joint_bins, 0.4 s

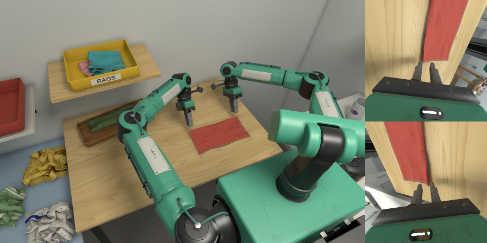R joints 91 33 -98 76 114 -106 -46, 599 -222 52, -52 0 -86, 86 0 -52, 21. L joints 93 11 -101 65 122 -100 -37, 600 27 54, -51 0 -86, -86 0 51, 20. Torso joints 613. Base. Camera -93 360 921, 62 -26 -74, -39 -92 1

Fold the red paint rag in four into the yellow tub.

130 130 127 132 126 130 130 48 130 129 128 132 128 131 138 101 128 128 128 128
